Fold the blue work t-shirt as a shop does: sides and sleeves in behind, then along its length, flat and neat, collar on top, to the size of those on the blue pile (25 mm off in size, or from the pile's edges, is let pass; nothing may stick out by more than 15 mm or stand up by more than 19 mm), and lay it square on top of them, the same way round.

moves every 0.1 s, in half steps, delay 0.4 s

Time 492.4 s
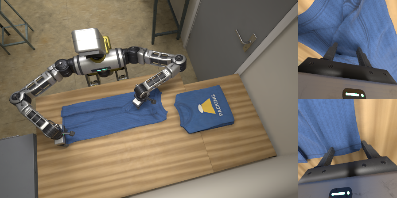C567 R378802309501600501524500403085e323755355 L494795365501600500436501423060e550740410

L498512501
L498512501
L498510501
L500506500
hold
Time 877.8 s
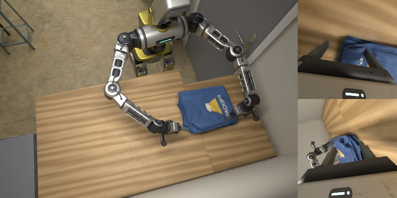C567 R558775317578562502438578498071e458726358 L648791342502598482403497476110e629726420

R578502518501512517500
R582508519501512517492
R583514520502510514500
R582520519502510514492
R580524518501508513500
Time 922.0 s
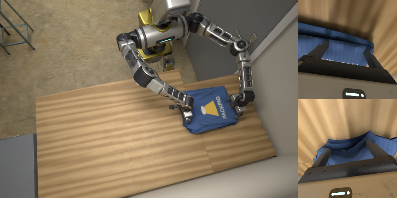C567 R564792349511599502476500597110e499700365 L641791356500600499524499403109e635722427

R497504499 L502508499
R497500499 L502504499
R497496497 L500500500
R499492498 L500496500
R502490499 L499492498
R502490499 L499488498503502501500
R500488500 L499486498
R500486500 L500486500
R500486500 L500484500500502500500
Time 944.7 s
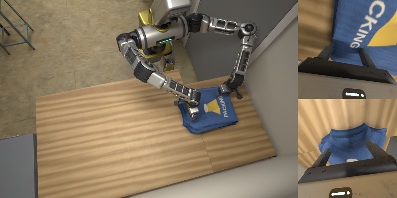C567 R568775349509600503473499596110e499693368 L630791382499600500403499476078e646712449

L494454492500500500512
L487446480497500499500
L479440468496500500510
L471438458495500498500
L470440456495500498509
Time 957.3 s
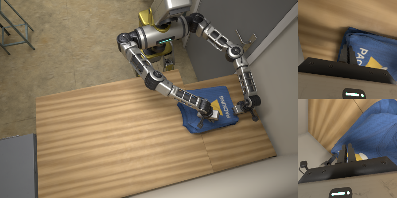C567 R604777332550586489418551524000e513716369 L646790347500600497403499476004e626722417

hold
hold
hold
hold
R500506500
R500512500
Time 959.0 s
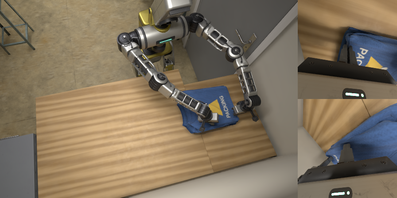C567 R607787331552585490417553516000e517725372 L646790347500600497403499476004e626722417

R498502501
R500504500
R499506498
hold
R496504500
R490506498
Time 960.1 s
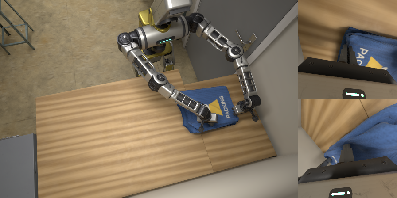C567 R606789331553584490417554516000e515726371 L646789347500600497403499476004e626722417

R477508493
R477508493
R474508492
R474508492
R474510492
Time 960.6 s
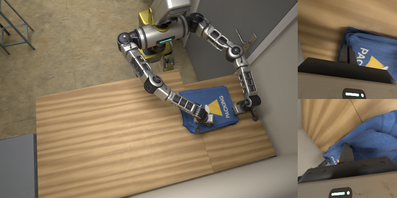C567 R601790329553584490417554516000e509724367 L646789347500600497403499476004e626722417

R476510491
R474510492
R474510490
R472510490
R474510492
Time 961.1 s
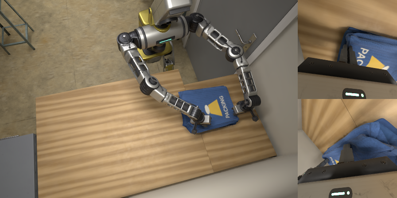C567 R596790328553584490418554516000e505723364 L646789347500600497403499476004e626722417

R474510492
R473510492
R473510492
R478510494
hold
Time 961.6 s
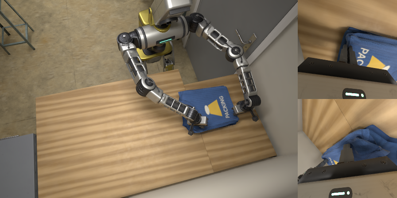C567 R591789326554584490418555516000e499721362 L646789347500600497403499476004e626722417

hold
hold
R493510499
hold
hold
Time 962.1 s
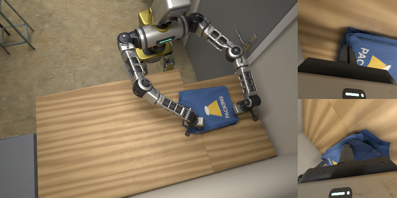C567 R587789325554584489418555516000e496721361 L646789347500600497403499476004e626722417

R488512499
R484512498
R481512497
R481512497
R481512495
R481512495
R482512499
R484510498
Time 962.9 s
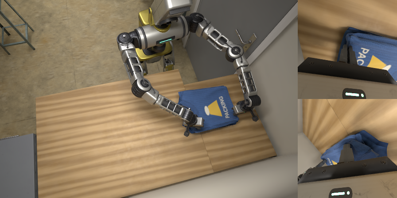C567 R586789325554584489418555516000e495720360 L646789347500600497403499476004e626722417

R484512498
R484512498502500504500
hold
hold
hold
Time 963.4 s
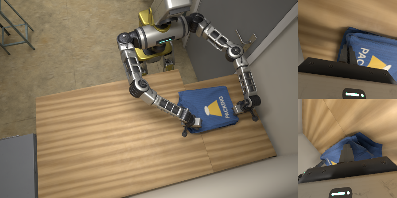C567 R583790324554584489418555516000e492719359 L646789347500600497403499476004e626722417

hold
L502502499501500497500
hold
L503504501
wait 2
L502504499
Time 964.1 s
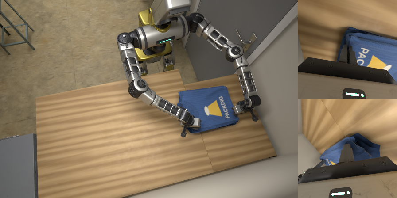C567 R582790324553584490418554516000e491719359 L646789347500600497403500477004e626722417

L504504500501498497510
L505504502499498498505
L510502502500500500517
L514502503
L517502504500500500520
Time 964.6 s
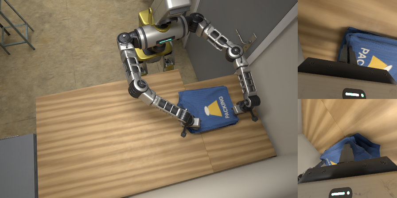C567 R582790324553584490418554516000e491719359 L646790347501600497403500476010e626722417

L516502502
L513498501499500498503
L504490500
L502476499
L497464499
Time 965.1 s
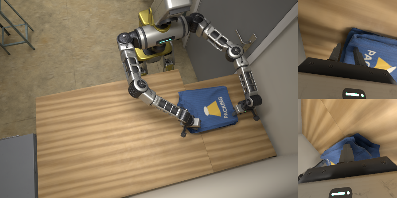C567 R581790324553584490418554516000e491719359 L649790348501600497403500476040e627723417

L495458498
L495466498
L494478496503500501497
R498512501 L487488495503504501500
L473496492500508500492
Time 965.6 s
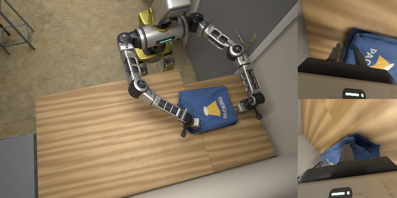C567 R581790324553584490418554516000e491719359 L650784348502600496403501476043e628720418

R496510502 L463500490500510500500
L458500488500512500490
L452500486500514500500
L453500488500514500492
L455500487500514500500
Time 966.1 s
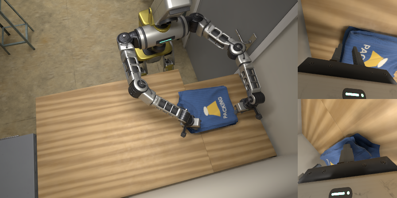C567 R581790324553584490418554516000e491719359 L644780347501600497402501481032e627717418

L462500488500512500500
L477500493501508502500
R498512501
L500502500500500500500
L500502500
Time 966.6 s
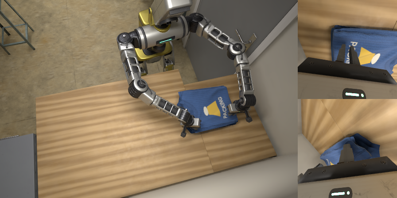C567 R581790324553584490418554516000e491719359 L632779344501600497400501494014e625716416

hold
hold
L499508498
L499514498
L499520498
L502522499
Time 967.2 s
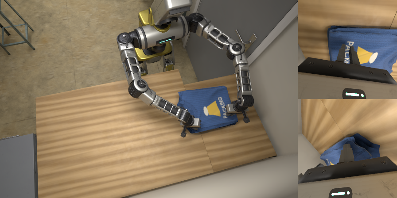C567 R581790324553584490418554516000e491720359 L631779343501600497400501495014e625715416

L500524500
L500526500
L499526498498500501500
L501524497
L499520498
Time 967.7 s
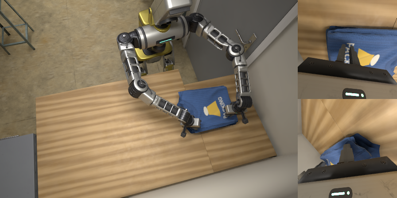C567 R581790324553584490418554516000e491720359 L631784343501600497400501495014e625717416

L499516498
hold
L502504499
hold
hold
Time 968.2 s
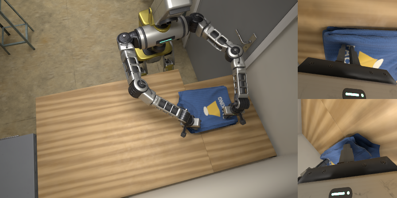C567 R581790324553584490418554516000e491720359 L631790343500600496400500495014e625721416

L500504500
L500506500
L502508499
L501508497
L502508499501500502510
L506510499
L511510500502500499510
L513510501
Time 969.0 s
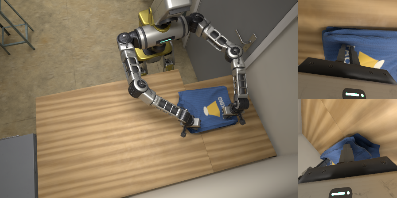C567 R581790324553584490418554516000e491720359 L631791343501600496400500495014e625721416

L513512501500500500510
L514512503
L514512503502500499509
L516512502
L516512502502500499510
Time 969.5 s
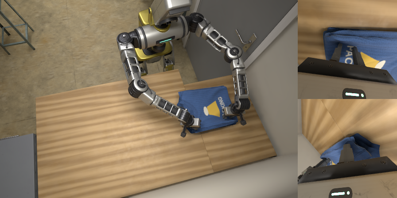C567 R581790324553584490418554516000e491720359 L633791343500600496400500495042e624722415

L519514503
L516512502502500499510
L516512502
L513512501500500500510
L516512502
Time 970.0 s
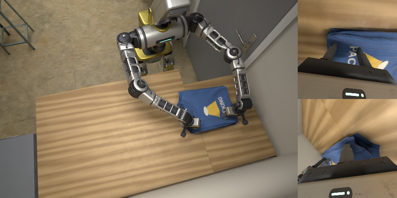C567 R581790324553584489418554516000e491720359 L635791343499600496400499495061e624723415

L512512501501500497497
hold
L507512501
hold
hold
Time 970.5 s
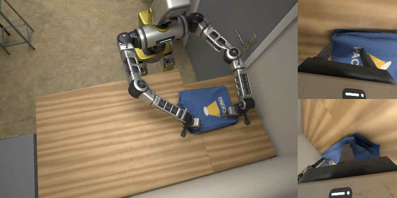C567 R581790324553584489418554516000e491720359 L638791343499600496400498495081e624724415

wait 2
R497508499 L507508501
R497504499 L507506501
R498500501 L507502501501500497503
R498496501 L505498502
R497492499 L504494500
R500488500 L502490499501500497497
R502486499 L500488500
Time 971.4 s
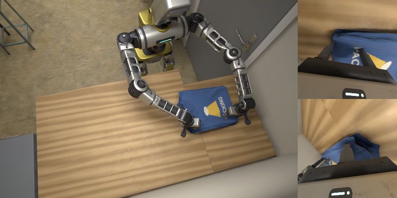C567 R581790324553584490417554516000e491719359 L638791343499600496400499495078e624723415

R502486499 L500488500
R500486500 L500486500
R500484500 L499486498
R500484500 L499486498
R500486500 L499484498
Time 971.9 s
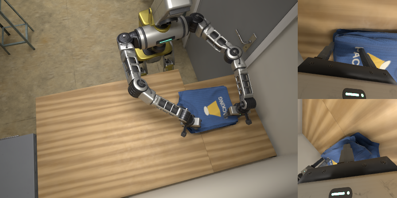C567 R581787324552585490417553516000e491717359 L639789343500600497400500495079e624722415

R500486500 L498484501
R500486500 L498484501
R500486500 L500484500
R501486502 L500482500500500500504
R496486511503504503500 L497482503500498500500
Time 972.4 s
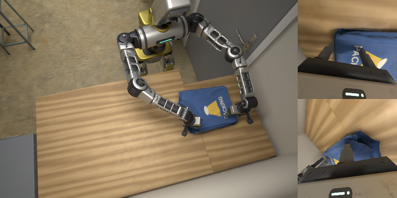C567 R581783324552585490417553516000e490715359 L639784343500600497400500495079e624720415

R491484519507510506500 L495482509500498500504
R485484531510514509500 L490482513500496500500
R481484541514518511500 L487482515500496500505
R476486550515522513500 L484482518502494499500
R474486555515524515500 L483482521502494499504
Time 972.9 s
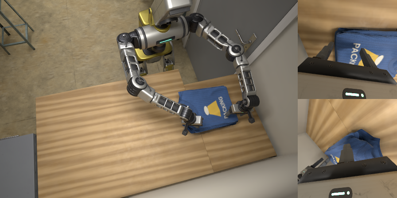C567 R581779325551585490417552518000e489712359 L639780343500600497400500495083e625717416

R471486558516526517500 L482480523499494498500
R473488562516528517500 L482482523500494500504
R474492561514528518500 L482484523500494500500
R475496557513526516500 L482486523500494500500
R479498551511524515500 L485486522500494500500
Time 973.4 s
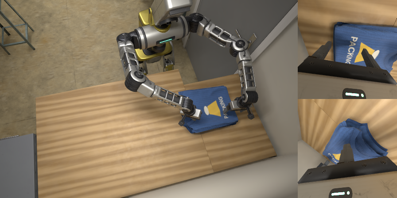C567 R574775338539592493417538541000e488698362 L634774349501600497401501490096e631712423

R481500547508524514500 L486486519502496499504
R483502547507522512500 L486486519501496502500
R482506545507520510500 L485488522501496502500
R483508542507520510500 L487488521
R485508541507520510500 L488488518500498500504
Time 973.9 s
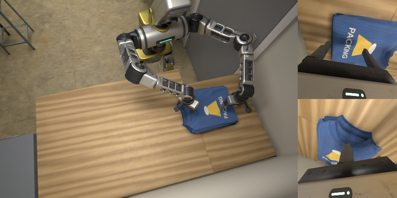C567 R568773352525597496425522563000e490690365 L630771354502600497401502484100e634709428

R485510541505520511500 L488490518500496500500
R487512541504518509500 L488492518500496500500
R488514538504516509500 L488492518
R487514536504516509500 L490492517500498500500
R488514533501516508500 L490492517500496500500
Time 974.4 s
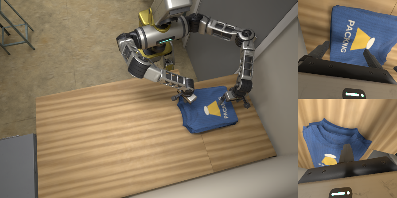C567 R563775365513599498440509579000e494684370 L626767360502600497402501481108e637706433

R489514531501516508500 L492492517
R491514530503514507500 L491494515501498502500
R492512527502512505500 L491494515
R492512526501512506500 L493494514500498500500
R493512523500510504500 L494496511
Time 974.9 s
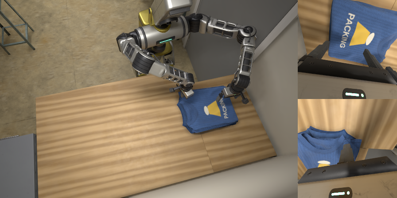C567 R560778374505600499451504587000e498681373 L624765365502600497402502478108e639705436

R495508513501506502500
L499500503
R500500500 Le497492499
Re505496507
hold
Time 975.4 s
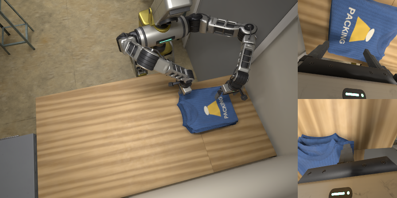C567 R558782382499600500462500593000e503680377 L621763368502600497403501476108e640704440

hold
R502506499
R503512501
R503516501
R502518499
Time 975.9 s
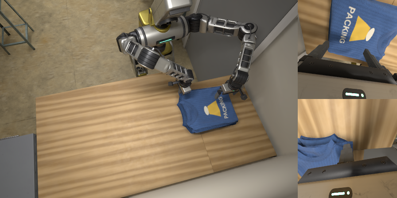C567 R557782382499600500463499593000e503680378 L621763369502600497403501476108e640703440

R502520499
R502520499
R503520501
R501520502499500498500
R500518500
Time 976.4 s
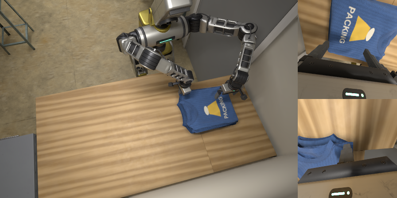C567 R558785382499600500463499593000e505682377 L621763369502600497403501476108e640703440

R502512499
R502506499
hold
hold
hold
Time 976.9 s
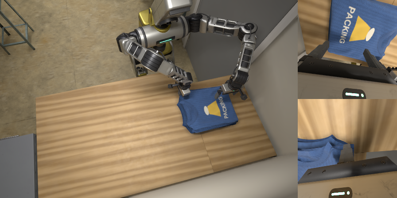C567 R558790382500600500463500593000e508684377 L621763369502600497403501476108e640703440

R501502502
R501504502
R500506500
hold
R500504500
R500506500
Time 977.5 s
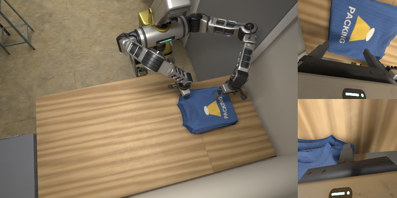C567 R559791382500600500463500593000e508685377 L621763369502600497403501476108e640703440

R501504497
R501504493
R500504491
R502504490
R502504490
